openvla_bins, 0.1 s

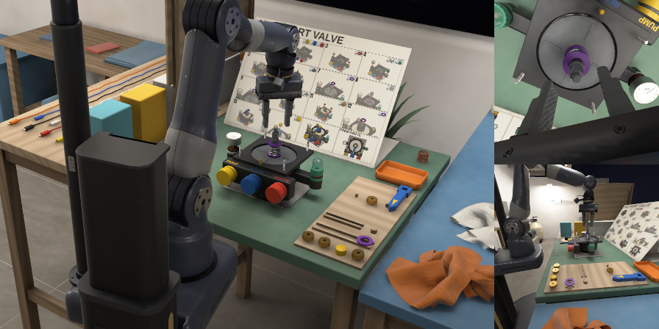R 76 -111 1640, -4 88 48, -98 6 -20, 47. Base. Camera 870, 4 -88 -48

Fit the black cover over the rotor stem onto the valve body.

129 128 128 128 128 128 108 128 128 128
